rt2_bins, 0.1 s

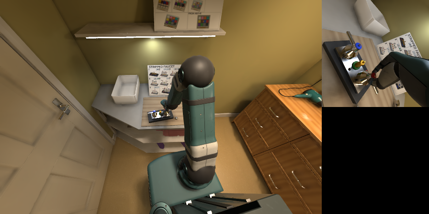R 535 1 110, 7 -22 -97, 96 29 0, 6, tips 13 31 124, 16 60 125, 6 44 64. Base. Head -12 52. Camera 14 158 821, 61 -13 -78, -21 -98 0

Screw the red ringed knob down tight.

0 128 127 128 141 130 110 255 128 128 128 128 128 128 128 128 128 128 128 128 128 128
